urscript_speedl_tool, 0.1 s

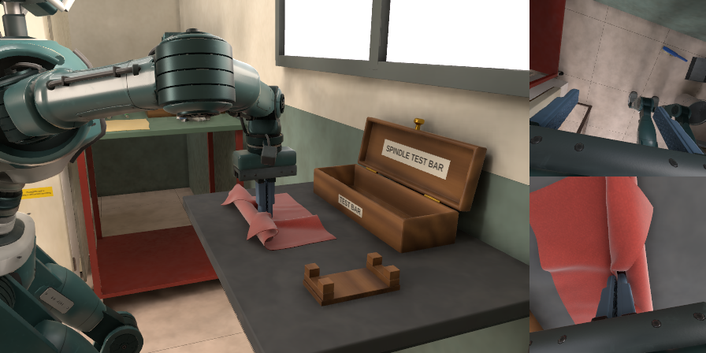R -1 311 802, 1 100 0, -95 1 -31, 2. L -271 205 1387, 0 100 0, 39 0 -92, 110. Base. Camera 328, 0 29 96, 100 1 0

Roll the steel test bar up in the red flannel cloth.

speedl(in_tool([0.000, 0.098, -0.004, 0.00, 0.00, 0.00]), a=5) # right
rq_move(255) # right
speedl(in_tool([0.000, 0.000, 0.000, 0.00, 0.00, 0.00]), a=5) # left
rq_move(0) # left
set_base([0.000, 0.000, 0.00])
